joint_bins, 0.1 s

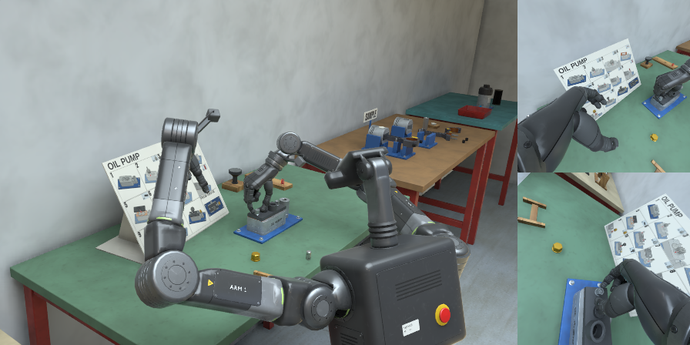R joints 122 11 -72 64 110 -81 -28, 596 54 85, 0 -1 -100, 8 100 -1, 11, tips 15 29 124, 15 65 125, 7 44 74, -10 40 66, -22 40 58. L joints 3 109 69 97 115 -89 52, 458 331 259, 8 -50 -87, -99 -17 1, 70, tips 15 -4 125, 24 -89 126, 6 -89 126, -10 -40 66, -22 -39 60. Torso joints 78. Base. Camera -636 844 714, 80 -51 -33, -52 -85 5

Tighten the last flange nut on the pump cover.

127 126 130 123 130 123 118 28 128 128 128 128 128 128 128 128 128 128 128 128 128 128 128 128 128 128 128 128 128 128 187 128 128 128 128 128 128 128 128 128 128 128 128 128 128 128 128 128 128 128
